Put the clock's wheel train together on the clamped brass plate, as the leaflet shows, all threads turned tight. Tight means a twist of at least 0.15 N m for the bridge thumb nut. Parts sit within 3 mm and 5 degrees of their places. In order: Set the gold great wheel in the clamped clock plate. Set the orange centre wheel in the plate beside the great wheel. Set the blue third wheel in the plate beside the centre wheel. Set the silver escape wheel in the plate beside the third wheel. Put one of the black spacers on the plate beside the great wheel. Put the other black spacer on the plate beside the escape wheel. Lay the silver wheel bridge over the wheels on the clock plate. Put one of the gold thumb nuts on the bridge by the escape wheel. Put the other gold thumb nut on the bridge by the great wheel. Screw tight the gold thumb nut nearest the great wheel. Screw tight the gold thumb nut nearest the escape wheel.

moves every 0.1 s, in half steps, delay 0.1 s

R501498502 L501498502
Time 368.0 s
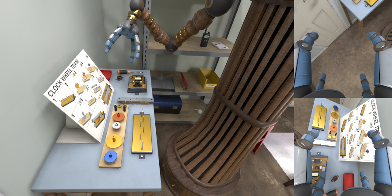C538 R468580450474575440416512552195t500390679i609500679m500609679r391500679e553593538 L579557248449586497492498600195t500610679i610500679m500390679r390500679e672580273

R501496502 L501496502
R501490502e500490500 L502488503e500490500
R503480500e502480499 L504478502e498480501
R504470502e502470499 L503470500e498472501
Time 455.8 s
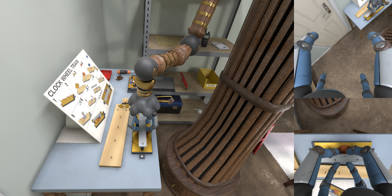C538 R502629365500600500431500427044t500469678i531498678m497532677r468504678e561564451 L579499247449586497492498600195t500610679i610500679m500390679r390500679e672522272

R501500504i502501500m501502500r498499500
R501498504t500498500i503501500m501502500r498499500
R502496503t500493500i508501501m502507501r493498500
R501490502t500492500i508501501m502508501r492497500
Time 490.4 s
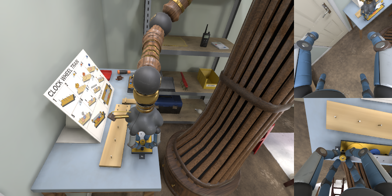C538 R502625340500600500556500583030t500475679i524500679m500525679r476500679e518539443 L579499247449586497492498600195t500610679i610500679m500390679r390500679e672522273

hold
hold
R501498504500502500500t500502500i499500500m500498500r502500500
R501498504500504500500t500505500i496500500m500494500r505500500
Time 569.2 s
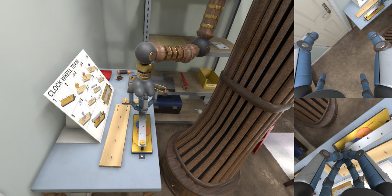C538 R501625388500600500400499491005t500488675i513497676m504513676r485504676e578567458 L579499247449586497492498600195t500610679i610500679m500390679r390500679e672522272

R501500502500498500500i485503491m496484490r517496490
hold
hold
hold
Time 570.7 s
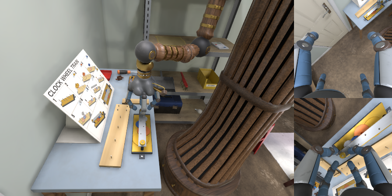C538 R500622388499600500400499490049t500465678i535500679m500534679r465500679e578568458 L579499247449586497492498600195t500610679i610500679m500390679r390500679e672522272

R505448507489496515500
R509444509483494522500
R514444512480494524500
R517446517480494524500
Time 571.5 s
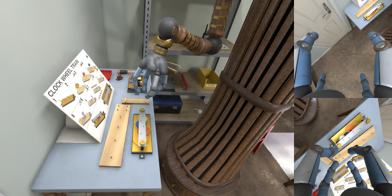C538 R505599392471592474407466486050t500465678i535500679m500535679r465500679e604567473 L579499247449586498492498600195t500610679i610500679m500390679r390500679e672522272

R506490508
hold
hold
hold
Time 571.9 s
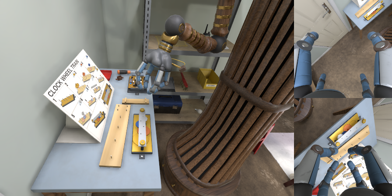C538 R506597393467590471408462486050t500465678i535500679m500535679r465500679e607567475 L579499247449586497492498600195t500610679i610500679m500390679r390500679e672522272

R502498503
hold
hold
hold
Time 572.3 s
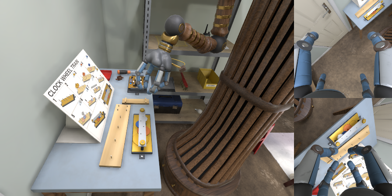C538 R506597393467590471408462486050t500465678i535500679m500535679r465500679e607567475 L579499247449586497492498600195t500610679i610500679m500390679r390500679e672522272

hold
hold
hold
hold
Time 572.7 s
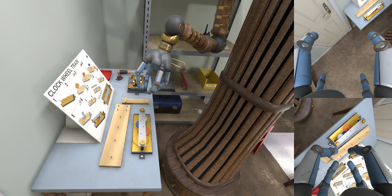C538 R506597393467590471408462486050t500465678i535500679m500535679r465500679e607567475 L579499247449586497492498600195t500610679i610500679m500390679r390500679e672522272

hold
hold
hold
hold
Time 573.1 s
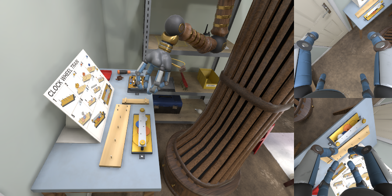C538 R506597393467590471408462486050t500465678i535500679m500535679r465500679e607567475 L579499247449586497492498600195t500610679i610500679m500390679r390500679e672522272

done
